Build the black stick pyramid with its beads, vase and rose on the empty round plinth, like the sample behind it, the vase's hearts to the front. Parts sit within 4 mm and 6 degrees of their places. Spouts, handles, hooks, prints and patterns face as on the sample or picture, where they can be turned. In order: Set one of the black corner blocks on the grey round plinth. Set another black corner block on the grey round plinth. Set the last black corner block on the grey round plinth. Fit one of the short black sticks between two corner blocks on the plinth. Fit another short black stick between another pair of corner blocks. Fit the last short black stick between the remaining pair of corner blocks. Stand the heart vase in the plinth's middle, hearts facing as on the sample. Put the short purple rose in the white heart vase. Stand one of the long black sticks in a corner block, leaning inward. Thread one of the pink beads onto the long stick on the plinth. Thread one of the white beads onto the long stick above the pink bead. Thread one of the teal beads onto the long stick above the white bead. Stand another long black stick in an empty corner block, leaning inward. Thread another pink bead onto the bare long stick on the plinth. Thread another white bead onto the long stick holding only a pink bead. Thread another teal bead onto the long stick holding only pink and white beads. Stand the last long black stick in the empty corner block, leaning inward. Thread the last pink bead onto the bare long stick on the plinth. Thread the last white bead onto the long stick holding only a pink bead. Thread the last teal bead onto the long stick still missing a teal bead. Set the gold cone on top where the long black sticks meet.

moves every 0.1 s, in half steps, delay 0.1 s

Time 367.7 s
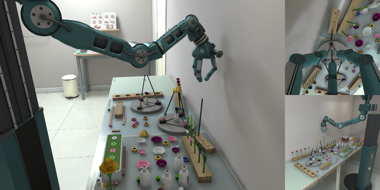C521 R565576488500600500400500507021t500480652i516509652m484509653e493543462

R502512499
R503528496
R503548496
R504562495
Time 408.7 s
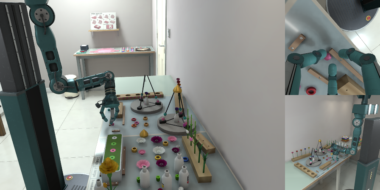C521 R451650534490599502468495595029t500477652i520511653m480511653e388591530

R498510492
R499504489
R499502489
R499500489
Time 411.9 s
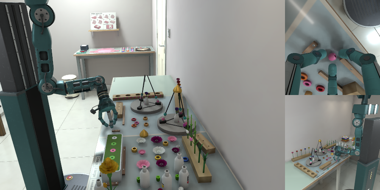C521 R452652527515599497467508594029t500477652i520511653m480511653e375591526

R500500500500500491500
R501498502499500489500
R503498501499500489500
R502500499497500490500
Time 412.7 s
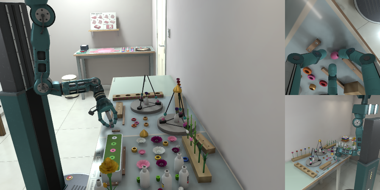C521 R453651527528596494469515594029t500477652i520511653m480511653e370590523

hold
R503502498
R508500498
R511496499
R509492500
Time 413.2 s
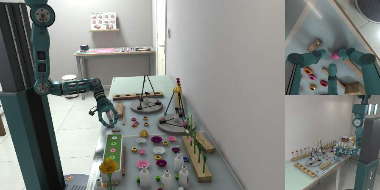C521 R454652527528596494469515594029t500477652i520511653m480511653e371590524

R508492498
R510492497
R511492499
R511494499
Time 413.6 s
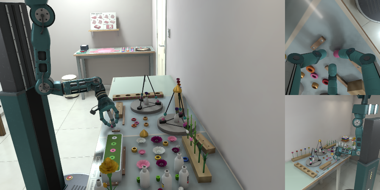C521 R456650526528596494469515594029t500477652i520511653m480511653e372590525

R511494499
R511494499
R511494499
R510494497
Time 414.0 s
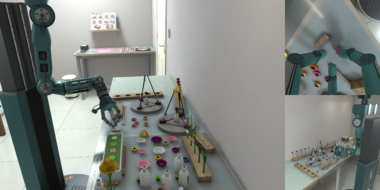C521 R458649526528596494469515594029t500477652i520511653m480511653e374590525

R508492498
R504492500
hold
R500498500
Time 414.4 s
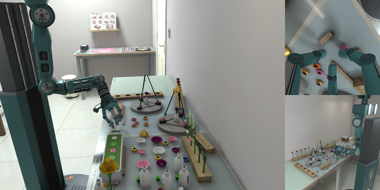C521 R460647526528596494469515594029t500477652i520511653m480511653e375591526

hold
hold
hold
R486502503
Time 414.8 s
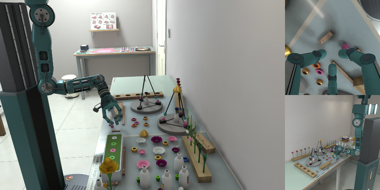C521 R460647526528596494469515594029t500477652i520511653m480511653e375591526

R473504506
R472510507
R478516506
R488520502
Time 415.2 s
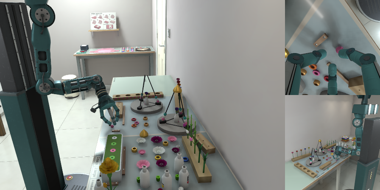C521 R456648527529596494469515594029t500477652i520511653m480511653e372590524

R498520501
R502514499
hold
R500500500
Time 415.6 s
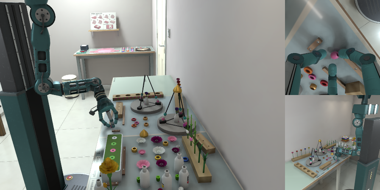C521 R454652527528596494469515594029t500477652i520511653m480511653e371590524

hold
hold
R506498499
R511498499
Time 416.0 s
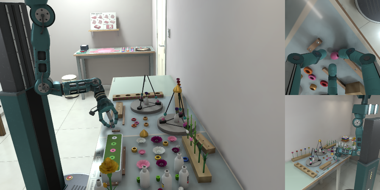C521 R454652527528596494469515594029t500477652i520511653m480511653e371590524

R511496499
R508492498
R508490498
R510492497
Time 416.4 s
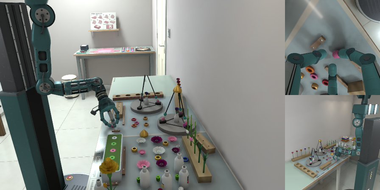C521 R456651527528596494469515594029t500477652i520511653m480511653e373590525

R510494497
R511494499
R512494498
R512494498
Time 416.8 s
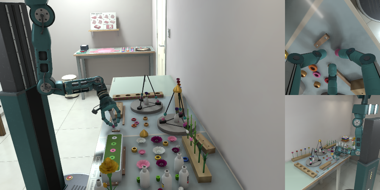C521 R458649526528596494469515594029t500477652i520511653m480511653e374590525

R511494499
R508492498
R508492498
R506492499
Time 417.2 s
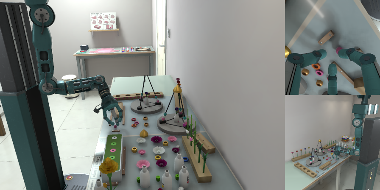C521 R461648526528596494469515594029t500477652i520511653m480511653e376591526

hold
hold
hold
R498500501501502502500
R498500501503506505500
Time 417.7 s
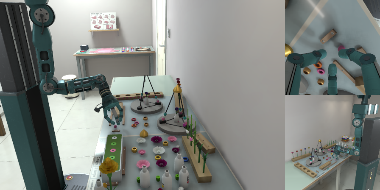C521 R462647525528596494469515594029t500477652i520511653m480511653e377591526

R498502501504510507500
R498502501502510508500
R498502501502510508500
R498502501504510507500
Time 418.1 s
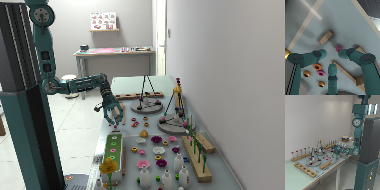C521 R461647526524597495474512596029t500477652i520511653m480511653e379591527

R496502500504510507500
R496500500502510508500
R498500501503510510500
R498502501503510510500
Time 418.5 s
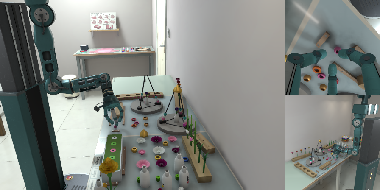C521 R460647526518598495481508598029t500477652i520511653m480511653e383591528

R498502501502510508500
R498502501502510508500
R498502501504510507500
R498502501504510507500
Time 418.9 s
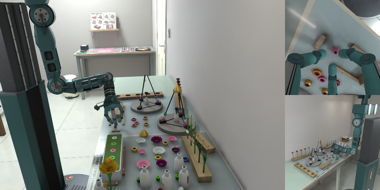C521 R459648526511599497488505599029t500477652i520511653m480511653e387591529

R496502500502510508500
R497502499502510508500
R498502501504510507500
R498502501504508507500
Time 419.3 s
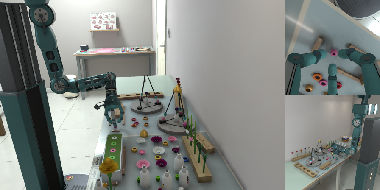C521 R459648526505600498496502600029t500477652i520511653m480511653e390591530

R498510501502506508500
R497516499501506506500
R497520499
R500520500
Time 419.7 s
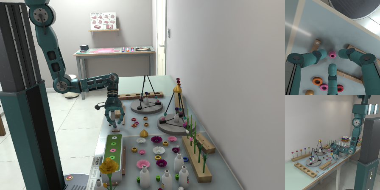C521 R458650526500600500501500600029t500477652i520511653m480511653e393591531

R501514502
hold
hold
hold
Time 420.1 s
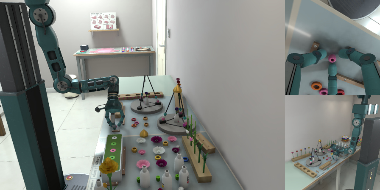C521 R458653527500600500501500600029t500477652i520511653m480511653e394591531

Rt500505501i496498501m504498501
hold
Rt500506501
Rt500505499i496498500m505497499
Rt500504499i495497499m505497499
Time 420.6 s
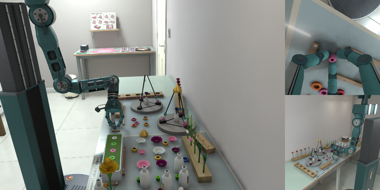C521 R458653527500600500501500600020t500483654i516509654m484509654e394591531

Ri495497499m504498499
hold
Rt500502500i495497499m503499499
Rt500503499i494497498m504498498
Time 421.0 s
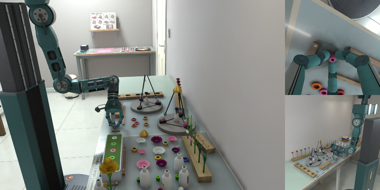C521 R458653527500600500501500600014t500485653i513507653m487508653e394591531

Rt500504499m505497498
Rt500505498i493496497m506496497
Rt500505497i493496496m507496496
R500498500t500506497m508495496
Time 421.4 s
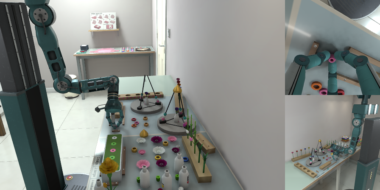C521 R458653527500600500501500600012t500485653i511506653m487508653e394591531

R500494500
R500490500
hold
hold
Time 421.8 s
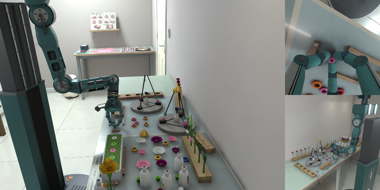C521 R458652527500600500501500600011t500485653i510506653m487508653e394591531

hold
R500484500
R501468502500498500500
R510458510499488503500
R523450524499478507500
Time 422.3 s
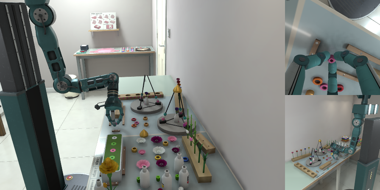C521 R458648527500600500501500600011t500485653i510506652m487508653e394591531

R536448539499470510500
R545450551497466511500
R548452558499464510500
R548454560500466512500
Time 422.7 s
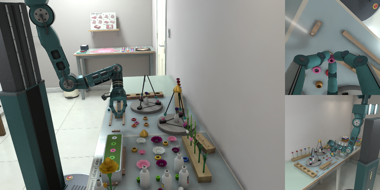C521 R465638535494600498480500598011t500485653i510506652m486508653e402589534

R546452561499466510500
R545450560499464510500
R544450558500464509500
R544448558500466509500
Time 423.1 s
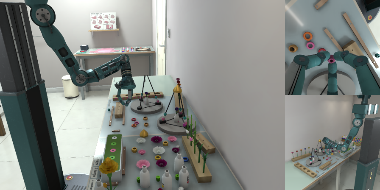C521 R475627548487599494455499589011t500485653i510506652m486508653e415584542

R542448559499466507500
R542448559498464508500
R540446560499464510500
R540444560500464509500
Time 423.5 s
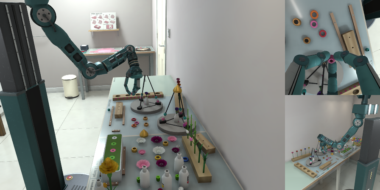C521 R484616560482598489433496574011t500485653i510506652m486508653e426577550

R537446557499464507500
R534446557499466507500
R535444558499466507500
R537444557499464507500
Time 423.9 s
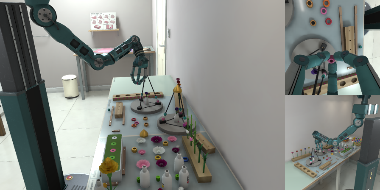C521 R492604573479596483416491553011t500485653i510506652m486508653e436567560

R540448558501464506500
R540454558501466506500
R537468553499466507500
R531484542499468507500
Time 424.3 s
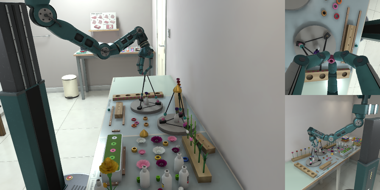C521 R501592586479595477405486529011t500485653i510506652m486508653e443553569

R519500526500476504500t500501500i501501501
R510508513501484502500
R503508505t500502499i502501501
Rt500505498i499500500m505497498
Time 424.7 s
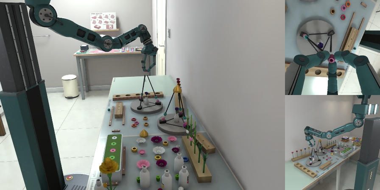C521 R506591592480594472402482511012t500484654i512507653m488507652e447546572

Rt500508496i496498498
Rt500509495i494496497
R499502498t500501499i494497497
R499504498i490494495
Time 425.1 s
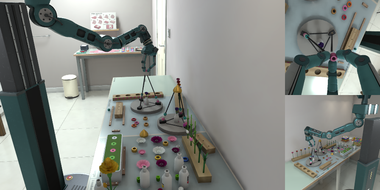C521 R506591592480594473402483510011t500487652i515509655m490506652e446546572

R498506497t500498502i488493494
Ri487492493
Rt500504500i487493493
Rt500509497i490494494
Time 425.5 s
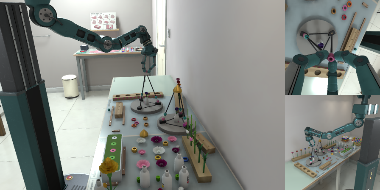C521 R505593592480594473402483510011t500481655i509505652m490506652e446547572

hold
hold
R500502500501500497500t500501498i510506505
R497502499503502494500t500499499i509505505
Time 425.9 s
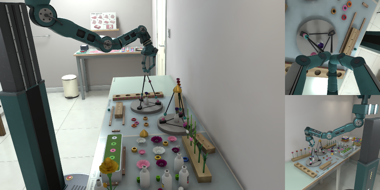C521 R505592592480594473402483511001t500488653i502501647m490506652e446547572

R495502498502502492500t500498500
hold
hold
R500500500
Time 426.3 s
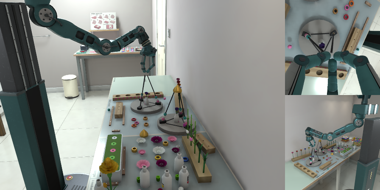C521 R505593592484595474401487511006t500486652i510506652m493504651e444550571

hold
hold
hold
hold
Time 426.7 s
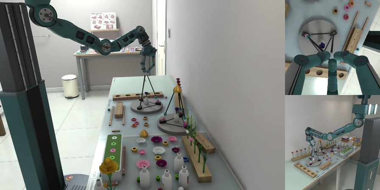C521 R505593592484595474402487511006t500486652i510506652m493504651e444550571

hold
hold
R504486503t500495500i506503500m491505502
R507472508500502500500t500491500i509505500m487507502
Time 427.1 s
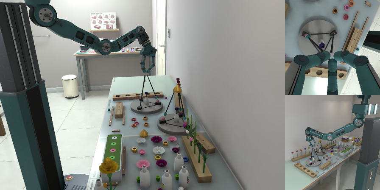C521 R505593592484595474402487511006t500486652i510506652m493504651e444550571

R504458507498512497500
R501454502496524493500
R500450500495528491500t500499500
R498454501496528493500
